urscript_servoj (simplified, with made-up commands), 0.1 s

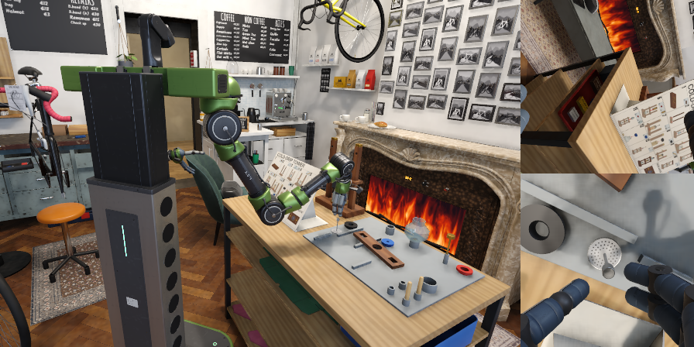R joints 55 23 102 24 -98 146, 412 -624 107, -8 2 -100, -98 20 8, 29, tips 0 -24 146, 12 22 146, -12 22 146. L joints 23 11 98 103 -86 86, 610 195 183, 57 -72 -40, -10 -54 84, 126, tips 0 75 145, 12 -74 147, -12 -74 147. Torso joints 576. Base. Camera -833 -670 657, 90 30 -31, 32 -95 2
right: servoj([0.9539, 0.4022, 1.7888, 0.4140, -1.7040, 2.5501])
right: rq_move(196)
right: set_thumb([0.000, -0.024, 0.146])
right: set_index([0.012, 0.022, 0.146])
right: set_middle([-0.012, 0.022, 0.146])
left: servoj([0.4042, 0.1900, 1.7135, 1.8000, -1.5040, 1.5013])
left: rq_move(0)
left: set_thumb([0.000, 0.075, 0.145])
left: set_index([0.012, -0.074, 0.147])
left: set_middle([-0.012, -0.074, 0.147])
set_torso([0.576])
set_base([0.000, 0.000, 0.0000])

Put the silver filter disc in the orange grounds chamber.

right: servoj([0.9542, 0.3749, 1.7613, 0.4118, -1.6520, 2.5267])
right: set_index([0.012, 0.023, 0.147])
right: set_middle([-0.012, 0.023, 0.147])
set_base([0.000, 0.000, -0.0002])
